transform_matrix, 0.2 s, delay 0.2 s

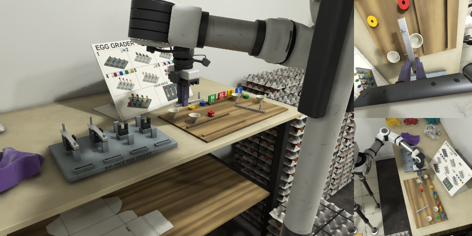R 683 120 91, 0 -1 -100, -97 -23 0, 13. Base. Camera -153 518 423, 84 -38 -39, -41 -91 1
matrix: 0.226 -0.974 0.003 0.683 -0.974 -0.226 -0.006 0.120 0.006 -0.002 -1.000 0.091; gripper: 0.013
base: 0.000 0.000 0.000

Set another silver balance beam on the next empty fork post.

matrix: 0.743 -0.669 -0.003 0.655 -0.669 -0.743 -0.003 0.207 -0.001 0.004 -1.000 0.104; gripper: 0.008
